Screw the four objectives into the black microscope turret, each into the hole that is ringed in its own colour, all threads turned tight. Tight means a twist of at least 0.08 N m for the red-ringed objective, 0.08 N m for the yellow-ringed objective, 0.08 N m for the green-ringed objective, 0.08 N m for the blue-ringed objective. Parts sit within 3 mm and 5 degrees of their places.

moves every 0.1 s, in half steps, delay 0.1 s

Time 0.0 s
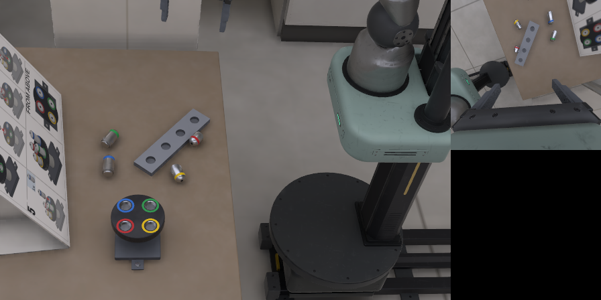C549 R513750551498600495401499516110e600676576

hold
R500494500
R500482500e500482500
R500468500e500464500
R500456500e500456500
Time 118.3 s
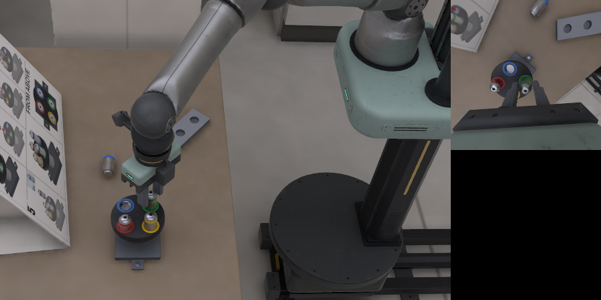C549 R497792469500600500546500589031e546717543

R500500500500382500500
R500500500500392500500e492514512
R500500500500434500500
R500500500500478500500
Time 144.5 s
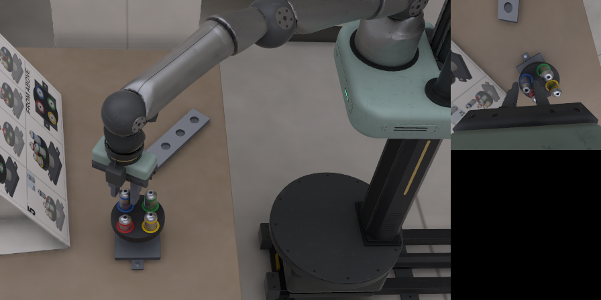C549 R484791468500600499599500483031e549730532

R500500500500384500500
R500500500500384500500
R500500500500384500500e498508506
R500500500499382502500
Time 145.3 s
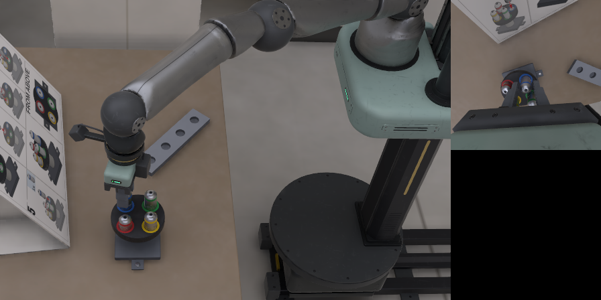C549 R484791468501600500496500600031e548732532

R500502500500432500500
hold
hold
hold
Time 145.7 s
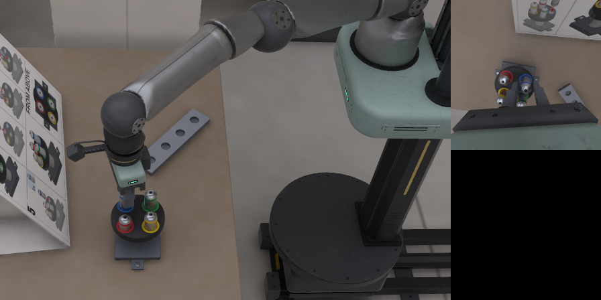C549 R484791468501600500466500594031e548732532

R500500500500526500485
R500498500499554502500
R500498500501580503500
R500498500500598500500
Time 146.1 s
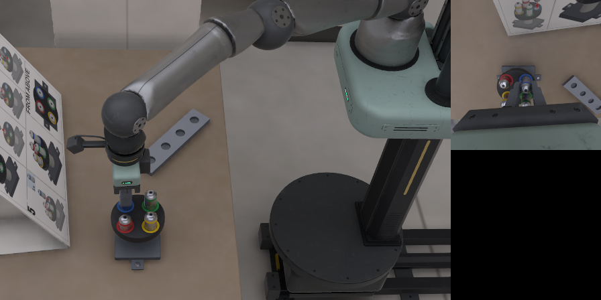C549 R485791468500600500503500600023e548731532

R500498500500606500500
R500498500502608501504e503508497
R500498500500608500500
R500498500500608500500
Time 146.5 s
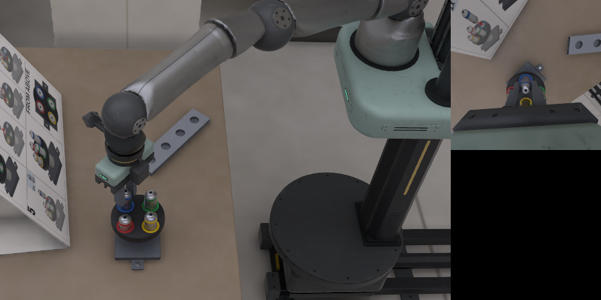C549 R484791468500600500575500567023e548732532

R500498500500608500500
R500498500500610500500
R500498500500608500500
R500498500500608500500
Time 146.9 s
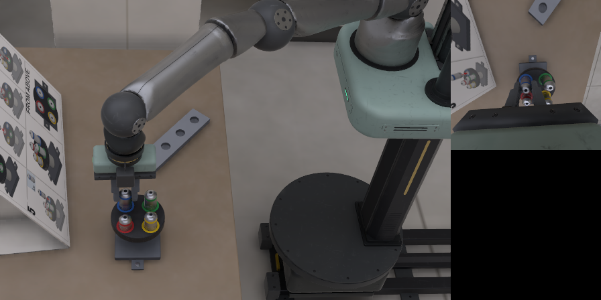C549 R485791468500600500600500490023e549731532

R500498500500608500500
R500498500500608500500
R500498500500608500500
R500498500500608500500
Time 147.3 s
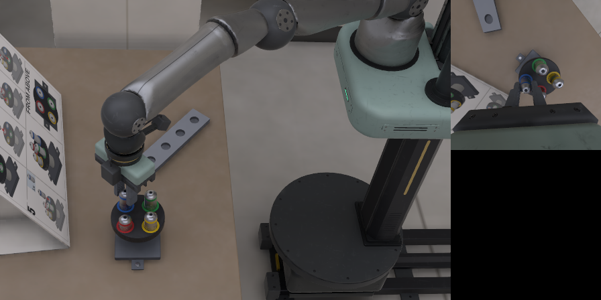C549 R485791468500600500560500420023e549730531

R500498500500610500500
R500498500500608500500
R500498500500608500500
R500498500500608500500e498502499
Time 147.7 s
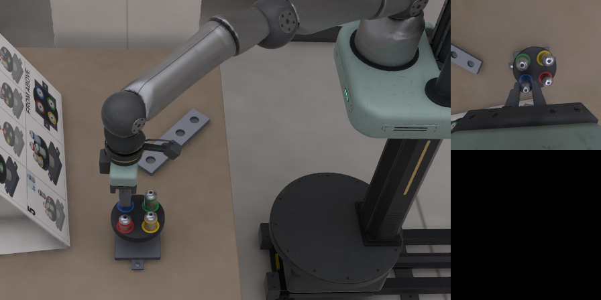C549 R485791468500600500482500402023e550729531

R500498500500608500500
R500498500500608500500
R500498500500608500500
R500498500500608500500
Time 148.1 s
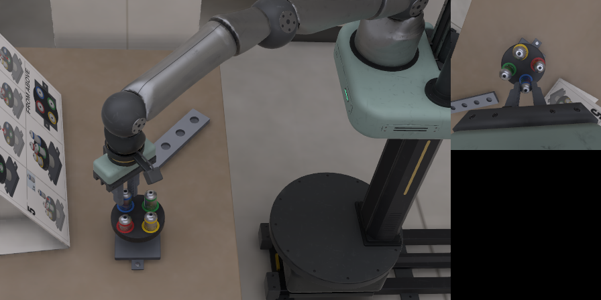C549 R484791468500600500415500447023e550729531

R500498500500608500500
R500498500500610500500
R500498500500610500500
R500498500500600500500
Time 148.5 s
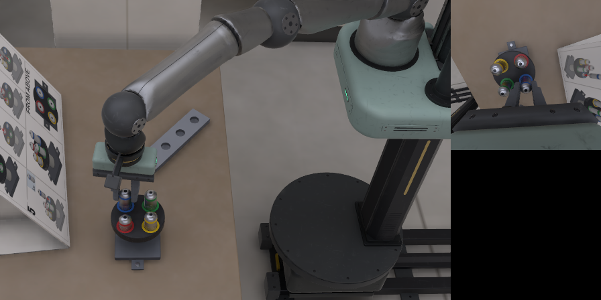C549 R484791468500600500404500527023e551728530

R500498500500562500500
hold
hold
R500498500500500500500
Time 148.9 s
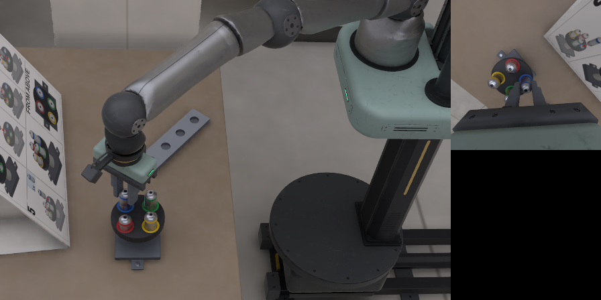C549 R484791468500600500414500552023e551728530

R500498500500496500510
R500498500500474500508
R500498500500444500500e494504506
R500500500500414500500
R499502502500394500500
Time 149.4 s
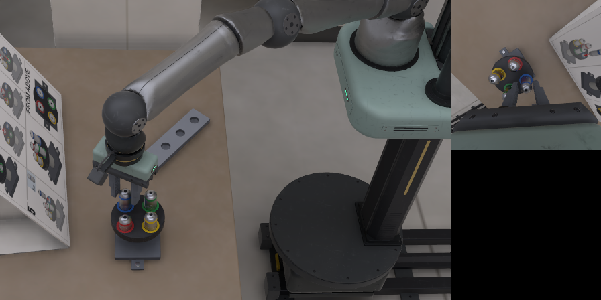C549 R484791468500600500403500524031e550728531

R502502501500386500500
R500500500500384500500
R499500502500384500500
R500502500500382500500
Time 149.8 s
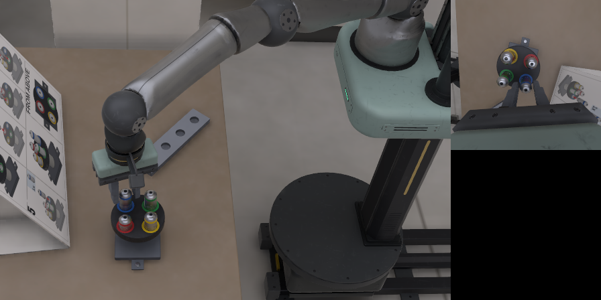C549 R484791468500600499419499442031e550728531

R500500500500382500500
R500500500500384500500
R500500500500384500500
R500500500502382501500
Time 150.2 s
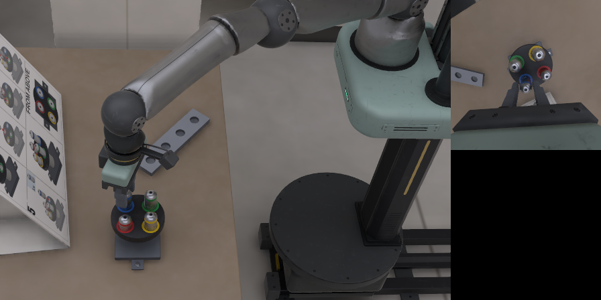C549 R484791468500600499494499400031e549729531

R501500498502382501500
R500500500500384500500
R499500502500384500500e494506506
R499500502500384500500
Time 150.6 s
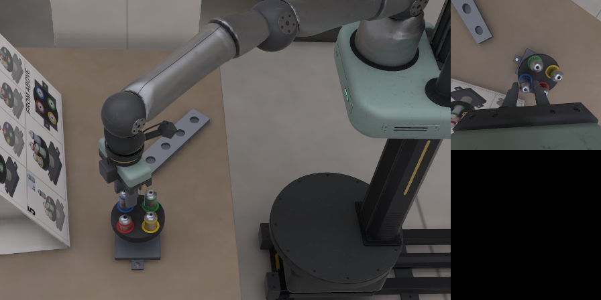C549 R484791468500600500574500433031e549731531

R501502498500382500500
R501498498500382500500
R500500500500384500500
R500500500500384500500
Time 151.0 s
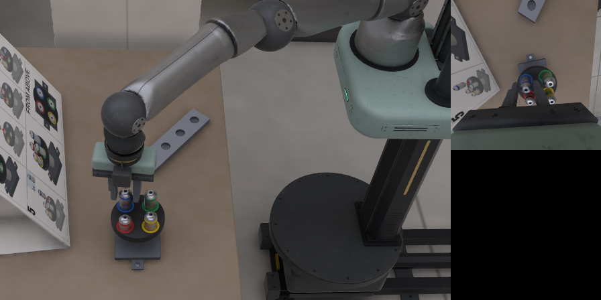C549 R484791468500600500599500516031e549731531

R500500500500384500500
R500500500500382500500
R499500502500382500500
R500500500500384500500
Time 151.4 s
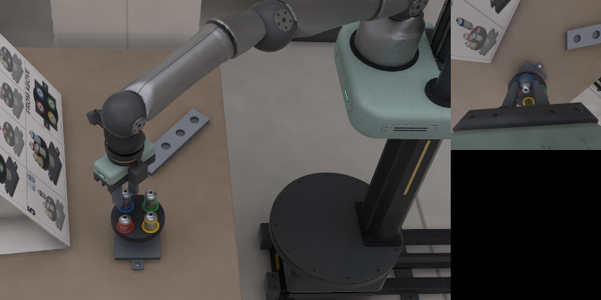C549 R484791468500600500549500587031e549731532

R500500500500384500500
R500500500500392500500
R498500499499432502500e493502508
hold
